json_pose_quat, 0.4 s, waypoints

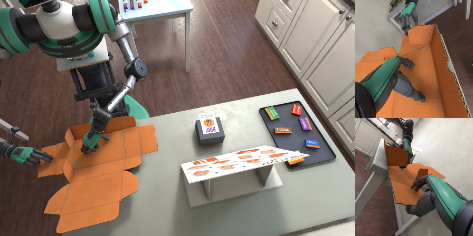R 522 -252 1, 27 48 -83, 40 73 55, 52, tips 15 14 124, 24 80 126, 6 80 126, -10 40 66, -21 39 59. L 526 2 18, 1 3 -100, -30 95 2, 94, tips 15 7 124, 23 -101 125, 6 -102 125, -10 -40 66, -21 -39 59. Base. Camera 1029 304 927, -50 11 -86, 28 96 -4
{"right": {"position": [0.522, -0.252, 0.001], "rotation": [0.075, 0.239, 0.927, 0.279], "gripper": 0.052, "thumb": [0.015, 0.014, 0.124], "index": [0.024, 0.080, 0.126], "middle": [0.006, 0.080, 0.126], "ring": [-0.010, 0.040, 0.066], "little": [-0.021, 0.039, 0.059]}, "left": {"position": [0.526, 0.002, 0.018], "rotation": [0.009, -0.153, 0.988, 0.013], "gripper": 0.094, "thumb": [0.015, 0.007, 0.124], "index": [0.023, -0.101, 0.125], "middle": [0.006, -0.102, 0.125], "ring": [-0.010, -0.040, 0.066], "little": [-0.021, -0.039, 0.059]}, "base": [0.000, 0.000, 0.000]}

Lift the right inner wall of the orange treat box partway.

{"right": {"position": [0.524, -0.246, 0.023], "rotation": [0.075, 0.240, 0.927, 0.279], "middle": [0.007, 0.081, 0.125]}, "left": {"position": [0.523, 0.007, 0.001], "rotation": [-0.005, -0.152, 0.987, 0.044], "gripper": 0.079, "thumb": [0.015, 0.008, 0.125], "index": [0.023, -0.102, 0.125], "middle": [0.006, -0.092, 0.128], "ring": [-0.010, -0.040, 0.065]}}
